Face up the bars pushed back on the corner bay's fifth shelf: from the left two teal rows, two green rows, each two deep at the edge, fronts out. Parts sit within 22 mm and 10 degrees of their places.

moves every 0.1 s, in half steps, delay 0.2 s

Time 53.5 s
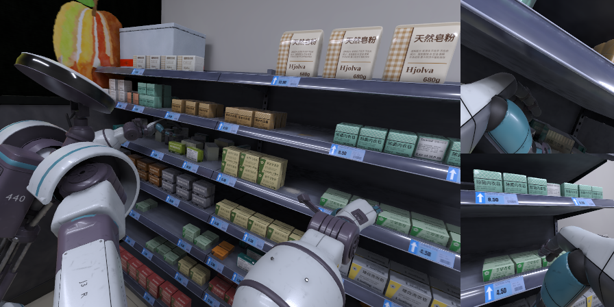C515 R594584405520563575585451518119t521486652i530630654m506630654e481594282 L429565590596526492479549415051t522478653i529407654m506407655e276618537

L511502536512500496500
L508502529508500497500
L504502517
L502500506
hold
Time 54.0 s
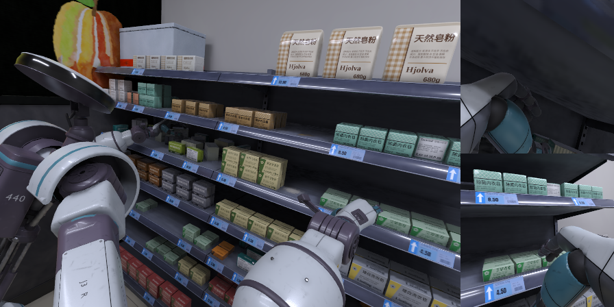C515 R594584405520563575585451518119t521486652i530630654m506630654e481594282 L433564601598521494482560422051t522478653i529407654m506407655e280616540

hold
L503500508503500500500t500504500i500496500m500496500
L507502520504500502500t500505500i500494500m500494500
L507502534507498503500
L507502544508498504500
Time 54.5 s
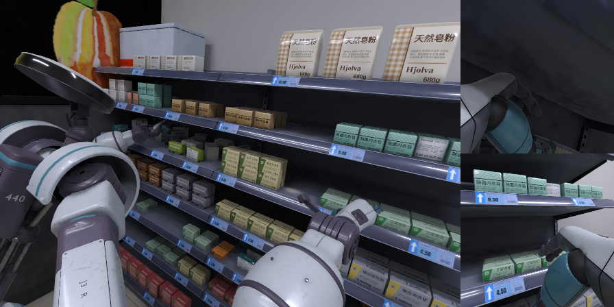C515 R594584405520563575585451518119t521486652i530630654m506630654e481594282 L433564602598520494482561423053t522479653i529406654m506406655e281615541

L505502553507496510500
L502502562505492514500
L502506572501490516500
L500508580498488518500
L495502591495484518500
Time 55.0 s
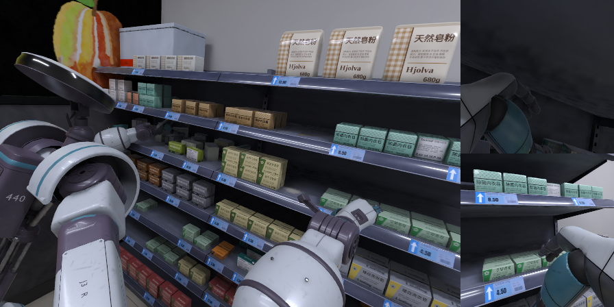C515 R594584405520563575585451518119t521486652i530630654m506630655e481594282 L435565614596527498481564426062t522483653i529401654m506401655e281603546

L496498596494482519500e534470525
L504496593497484519500
L514496586501486519500
L530508571506490523500
L543516558508492526500
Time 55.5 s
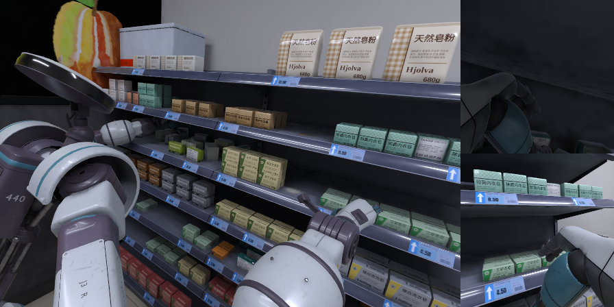C515 R594584405520563575585451518119t521486652i530630654m506630655e481594282 L435567637591541508480559422062t522483653i529401654m506401655e288592552

L554518543507496524500
L559518532504498519500
L554516525499500513500
L545514520494502509500e552484515
L530512515492502506500
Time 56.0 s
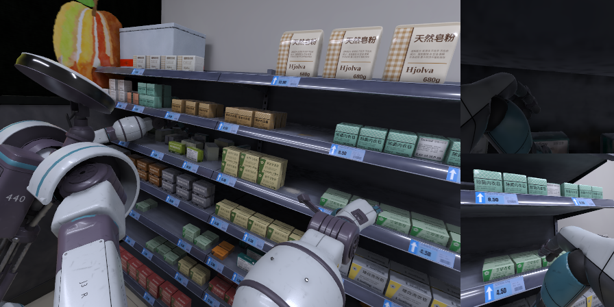C515 R594584405520563575585451518119t521486652i530630654m506630655e481594282 L445570651581557514473558423062t522483653i529401654m506401655e304588559

L520508511493500505500
L509508506
L504502502498500501500
hold
hold
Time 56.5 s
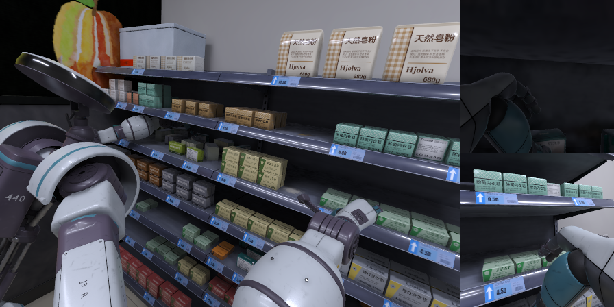C515 R594584405520563575585451518119t521486652i530630654m506630654e481594282 L453573654578562510468553421062t522483653i529401654m506401655e313585562

L502504506497500502500
L505508511493502505500
L509516516489504505500
L510524515487506509500
L509528513486508512500
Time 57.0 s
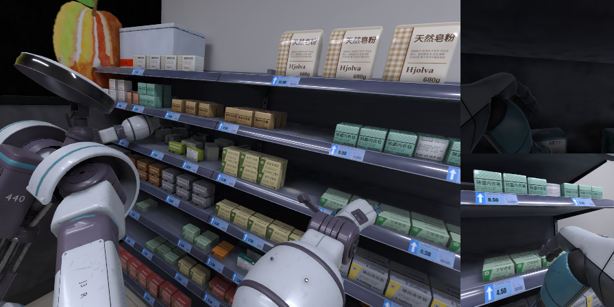C515 R594584405520563575585451518119t521486652i530630654m506630654e481594282 L453574655577563508467550420062t522483653i529401654m506401655e315585562

L509528509489510512500
L505524504491508511500
L504520499494504509500
L503510498496502505500
hold
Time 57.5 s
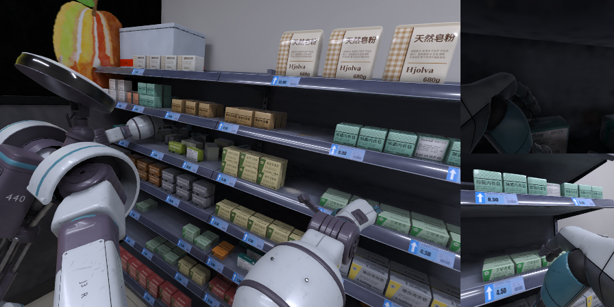C515 R594584405520563575585451518119t521486652i530630654m506630654e481594282 L455581657571570496457538418062t522483653i529401654m506401655e323584563

hold
L498500501
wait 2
Lt500495501i500503501m500504500
L500502500t500494501i500505501m500505500
L500504500i500505500m500505500
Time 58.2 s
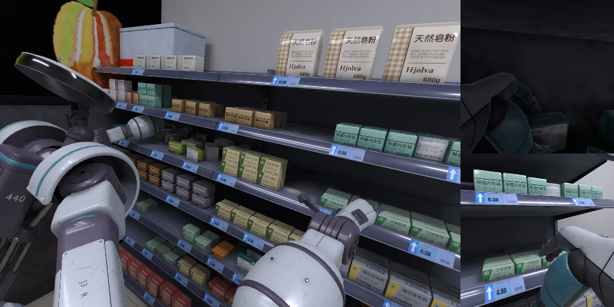C515 R594584405520563575585451518119t521486652i530630654m506630654e481594282 L455582657570572494456536418062t522483653i529401654m506401655e324584564

L500506500t500496500i500506500m500505500
L500506500t500496500i500506500m500505500
Lt500496500i500506500m500505500
L500502500t500496500i500500499m500505500
Lt499495500m500505500
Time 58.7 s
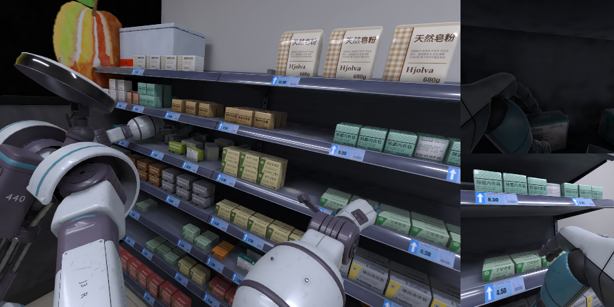C515 R594584405520563575585451518119t521486652i530630654m506630654e481594282 L455583657570572494456536418047t522475654i529408655m506409655e324584563

Lt499495500m500505500
Lt500500499m500505500
Lt500498499m500500499
Lt501489498i500505500m500503499
Lt501479496i500511499m500505498
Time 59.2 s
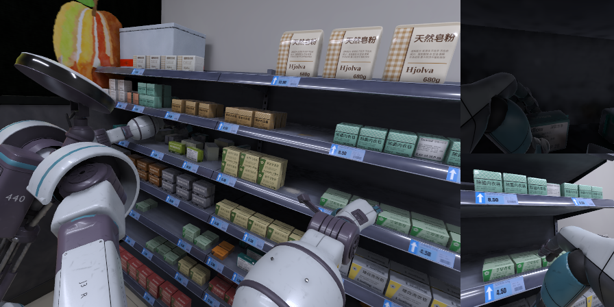C515 R594584405520563575585451518119t521486652i530630654m506630654e481594282 L455583657570572494456536418040t521472653i529408654m506415655e324584563

Lt502474493i500515497m500508497
L500494500502498499500t502476493m501509497
L500490500502496496500t502476493i500515497m501510497
L502484499503494493500
L500482497503492493500e486492500
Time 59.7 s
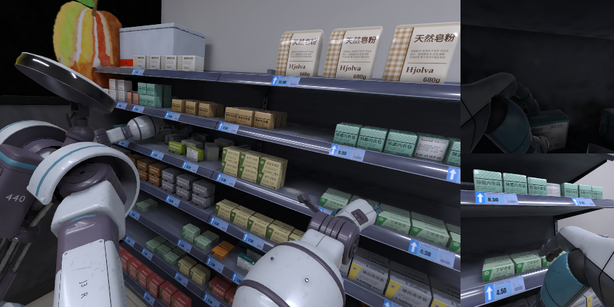C515 R594584405520563575585451518119t521486652i530630654m506630654e481594282 L455583657570571495457537418035t521468653i530410654m506415654e324584563

L500482497503492493500e482490498
L499484498504494495500
L500492497502496496500
hold
hold
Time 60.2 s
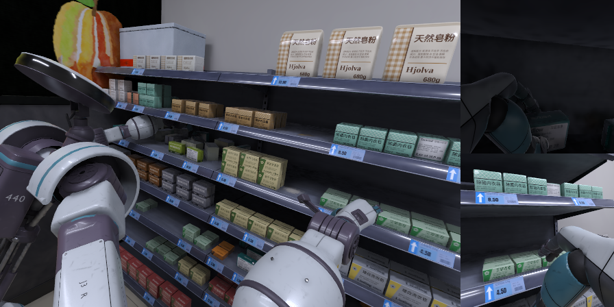C515 R594584405520563575585451518119t521486652i530630654m506630654e481594282 L455580657574568501463541416035t521468653i530411654m506416654e321583563

hold
L496496498502492499500
L492492496502484496500
L487490492504480495500
L482492488505478497500
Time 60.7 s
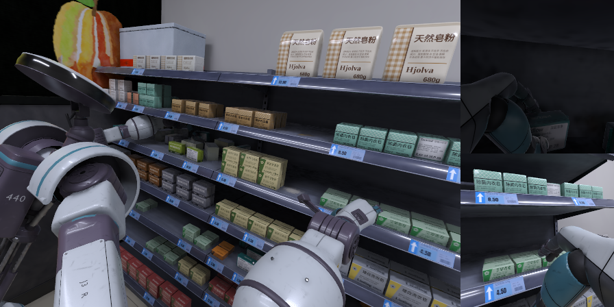C515 R594584405520563575585451518119t521486652i530630654m506630655e481594282 L455579657574567504468541415035t521468653i530411654m506416654e320583563

L471496486508476501500
L463494482510476503500
L453484474516474501500
L445472467518476497500
L447462456518486487500e442528480
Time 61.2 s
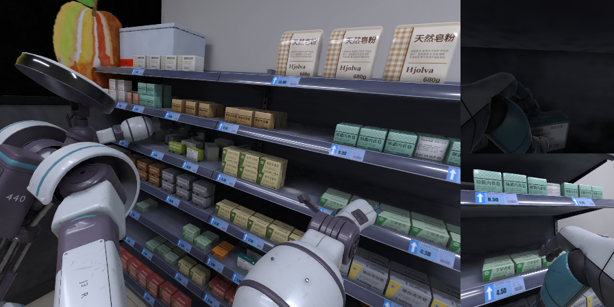C515 R594584405520563575585451518119t521486652i530630654m506630654e481594282 L448577655572565524486547413035t521468653i530411654m506416654e311585561

L457456449514498478500e440528476
L479462446509508471500e453528479
L500468444504516471500t504475493
L515478441500518476500
L516488435499514481500
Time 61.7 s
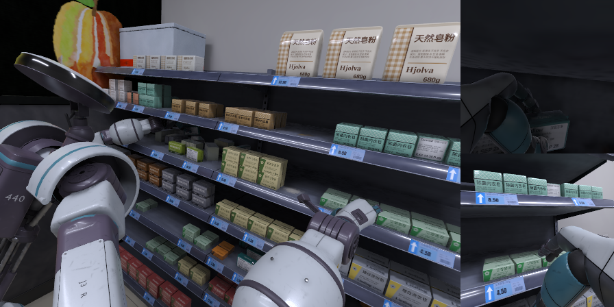C515 R593584405520563575585451518119t521486652i530630654m506630654e481594282 L439567643580549536500559419035t521468653i530411654m506416654e297593556

L508494431500508483500
L498500423503504483500
L487504422501502484500e474550474
L479508417500498486500e471546472
L472510415495494486500e467542470
